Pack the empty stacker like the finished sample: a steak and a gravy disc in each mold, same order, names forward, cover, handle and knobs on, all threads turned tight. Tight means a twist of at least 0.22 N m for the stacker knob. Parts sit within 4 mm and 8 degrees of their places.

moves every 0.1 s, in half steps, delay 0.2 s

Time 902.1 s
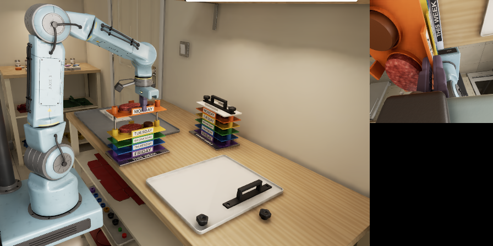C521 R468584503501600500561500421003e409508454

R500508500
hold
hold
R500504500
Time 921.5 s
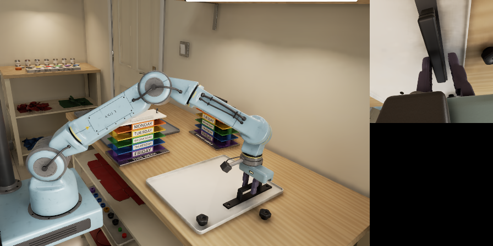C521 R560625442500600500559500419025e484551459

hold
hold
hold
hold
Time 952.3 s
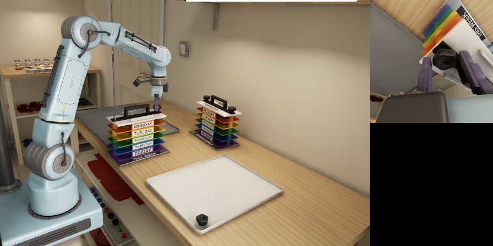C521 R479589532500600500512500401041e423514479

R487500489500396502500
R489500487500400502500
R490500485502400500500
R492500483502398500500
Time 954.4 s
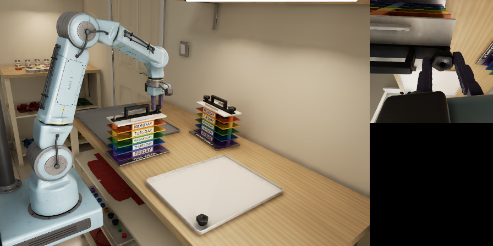C521 R477589524500600500561500579031e424512468

R493500507498578500500
R493500511498596500500
R495500511498598500500
R497500512498598500500e492502519
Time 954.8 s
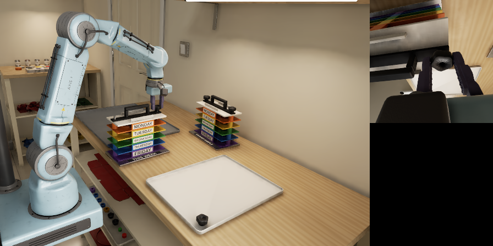C521 R477589525500600501581500558031e424512469

R499500512498598500500
R501500512498598500500
R503500512498600500500
R505500512498602502500
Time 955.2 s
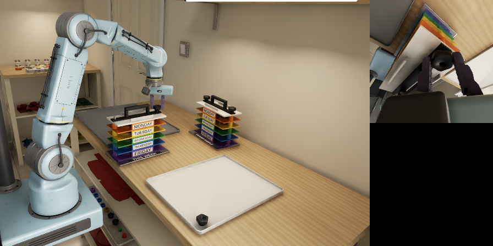C521 R476589527500600501599500489031e422512472

R507500509498602502500
R509500507498602502500
R511500505498604502500
R512500503498606500500
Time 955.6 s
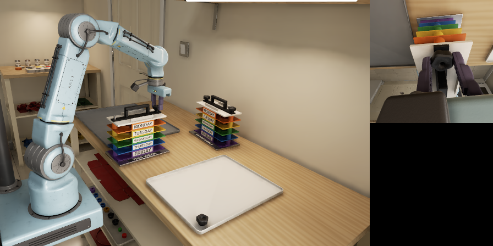C521 R477589530501600501564500423031e422513475

R512500501498606500500
R514500499498610500500
R514500495498608500500
R511500493498606500500
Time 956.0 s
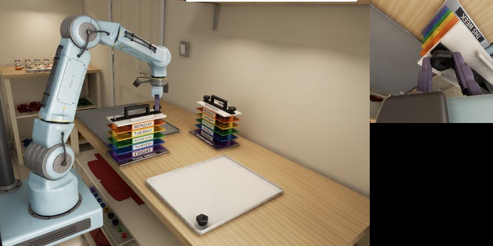C521 R480589531500600501491501400031e422514478

R509500491498606502500
R507500489498606502500
R505500487498606500500
R503500488498608502500
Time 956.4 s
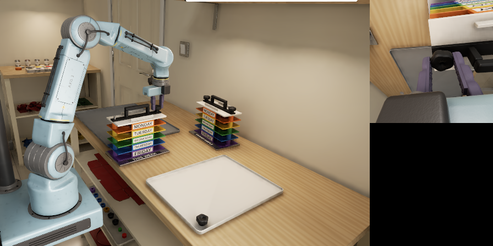C521 R483589529501600501421501438031e421515481

R501500486498608502500
R497500486498608500500
R495500486498610500500
R493500489498606500500
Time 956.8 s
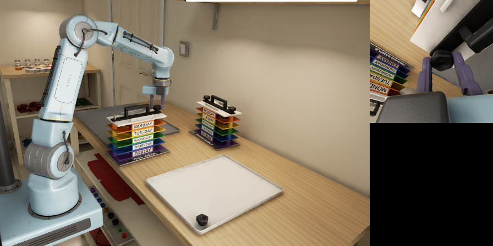C521 R484589526500600500401500512031e419515482

R491498491498602500500
R493498495500562500500
R498498498500522500500
hold
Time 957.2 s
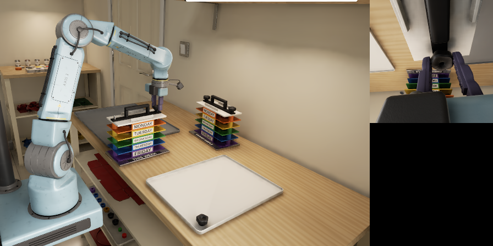C521 R482589523500600500440500580031e415515483

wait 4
R502496500
hold
hold
R500500500
hold
hold
hold
R500500500500500500510
hold
hold
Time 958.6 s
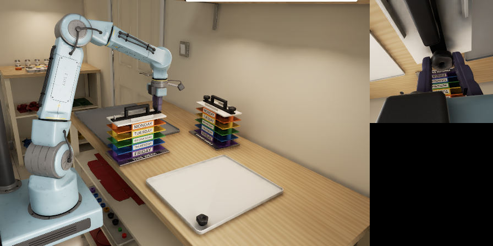C521 R482589523500600500448500585031e415515483

hold
R502500500500490500500
R508498499500468500500
R514496501500442500500
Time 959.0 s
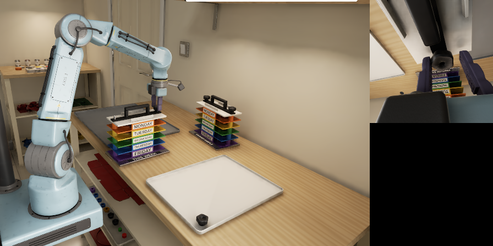C521 R482589523500600500447500585041e415515483

R513498507500416502500
R509500513500402502500
R508500515500398500500
R504502518500394500500
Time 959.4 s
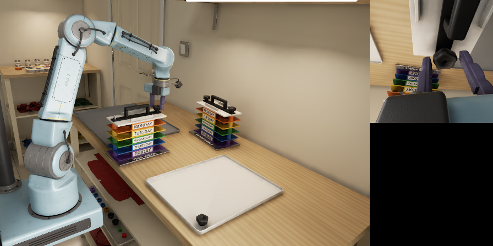C521 R484589524500600500413500549041e418515483

R500500520502392500500
R496500519502390502500
R492500517500388502500
R489500515500390500500
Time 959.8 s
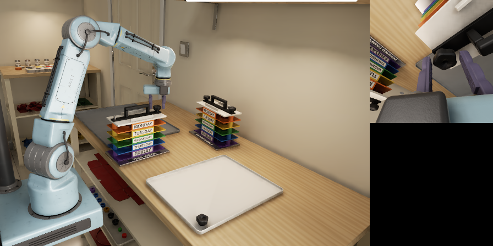C521 R485589528500600500404500472041e421515482

R487500513502390500500
R485500510502392500500
R480500506500390500500
R480500502500390500500
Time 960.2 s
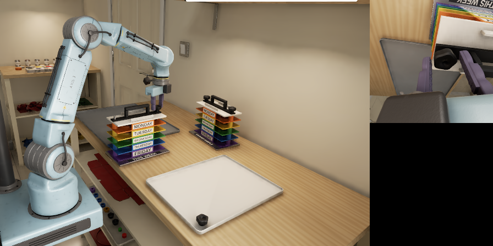C521 R482589531500600500457500410041e423515480

R482500498500390500500
R483500494500392500500
R483500492500396500500
R485500489500398502500
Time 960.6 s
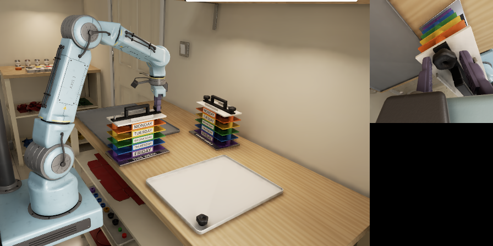C521 R478589531500600500537500407041e423514477

R489500487500396502500
R492500483502400500500
R494500482502398500500
R498498484500402500500
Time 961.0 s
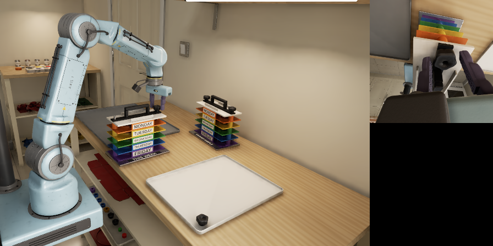C521 R475589529500600500591500459041e423513473

R502500484500402500500
R504500483502404500500
R507500485502402502500
R509500487500408502500
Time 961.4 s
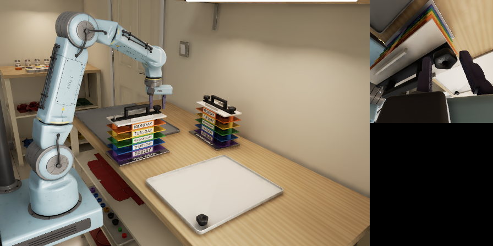C521 R475589525500600500595500532041e423512469

R509500493500442500500
R504500498500476500500
R500500500
hold
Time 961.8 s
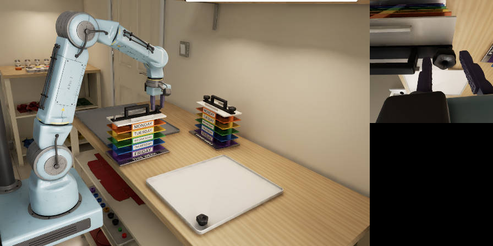C521 R477589523500600500565500576041e424512467

hold
hold
hold
R500502500
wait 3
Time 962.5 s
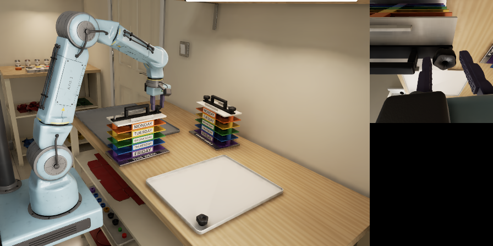C521 R477589523500600500565500576041e424512467

R500500502
R502500504500498500460
R504500504
hold
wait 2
